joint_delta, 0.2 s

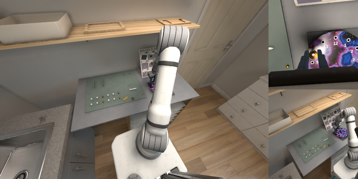R joints 32 32 107 5 35 -32, 522 -276 88, 11 -1 -99, -8 -100 0, 23. Torso joints 578. Base. Head -21 50. Camera -4 122 705, 60 -23 -76, -36 -93 0

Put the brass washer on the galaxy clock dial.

R556499501504504442477 B500500500
